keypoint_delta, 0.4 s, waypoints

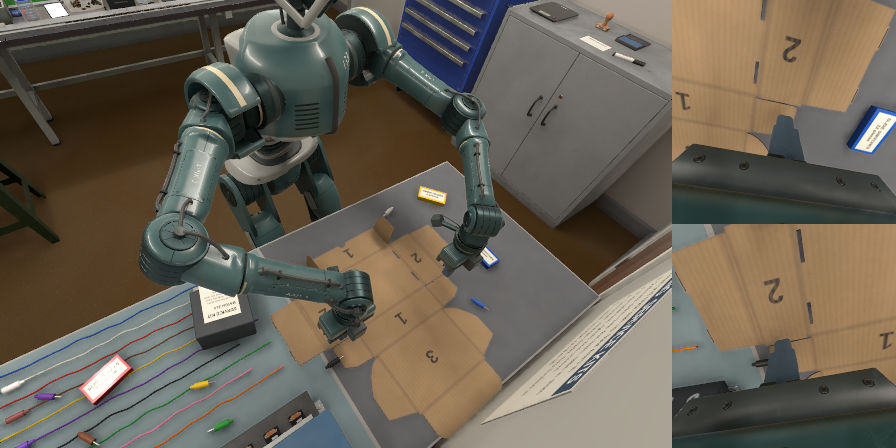R 81 773 282, -1 100 0, 82 1 57, 0. L 353 759 446, 0 100 0, 82 1 57, 0. Base. Camera 813, 7 79 60, 100 -9 0

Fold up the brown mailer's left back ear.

R501528479496499497504499502 L505538493503501500503501500 B500500500
